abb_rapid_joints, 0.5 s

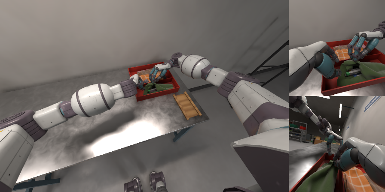R joints 73 42 -67 58 144 -88 -84, 685 -229 91, -38 55 -74, 8 82 57, 0, tips 21 53 151, 33 68 154, 5 68 154. L joints 73 29 -83 111 14 -65 105, 660 -130 89, 13 -48 -87, -99 -12 -8, 29, tips 21 -33 154, 30 -83 154, 6 -83 155. Torso joints 511. Base. Head -14 54. Camera 164 -18 672, 56 -14 -81, -25 -97 0
T_ROB_R: MoveAbsJ [72.9,42.0,-67.0,57.8,144.5,-88.0,-83.6], vmax, fine, tool0;
T_ROB_R: g_MoveTo 0.0;
T_ROB_R: Set_thumb [21.3,53.1,150.8];
T_ROB_R: Set_index [32.5,68.0,153.7];
T_ROB_R: Set_middle [5.0,67.7,153.6];
T_ROB_L: MoveAbsJ [73.4,28.6,-82.6,110.5,14.0,-65.4,104.8], vmax, fine, tool0;
T_ROB_L: g_MoveTo 29.2;
T_ROB_L: Set_thumb [21.1,-33.4,153.6];
T_ROB_L: Set_index [30.0,-83.3,154.3];
T_ROB_L: Set_middle [5.7,-82.9,154.6];
Set_torso [511.2];
Set_base [0.0,0.0,0.0];
Set_head [-14.3,54.5];

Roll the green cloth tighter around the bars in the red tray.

T_ROB_R: MoveAbsJ [72.9,41.5,-66.9,56.6,144.8,-88.8,-82.5], vmax, fine, tool0;
T_ROB_R: Set_thumb [24.9,77.1,139.6];
T_ROB_R: Set_index [29.4,49.4,145.2];
T_ROB_R: Set_middle [6.0,58.8,149.2];
T_ROB_L: MoveAbsJ [72.7,28.6,-82.3,110.4,13.1,-64.3,105.5], vmax, fine, tool0;
T_ROB_L: g_MoveTo 29.8;
T_ROB_L: Set_thumb [21.3,-32.2,153.6];
T_ROB_L: Set_index [30.0,-83.5,154.3];
T_ROB_L: Set_middle [5.7,-82.8,154.6];
Set_base [0.0,0.1,0.0];
Set_head [-14.2,54.5];
